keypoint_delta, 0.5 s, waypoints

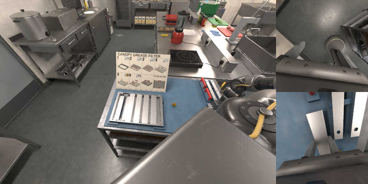R 542 672 407, 0 100 0, 100 0 -5, 39. L -600 376 -51, 0 100 0, 82 0 57, 110. Base. Head -35 48. Camera 701, 0 74 67, 100 0 0

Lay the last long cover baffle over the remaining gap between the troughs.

R473451504512500498492499500 L499500500501500499501500500 B500500499 E502500
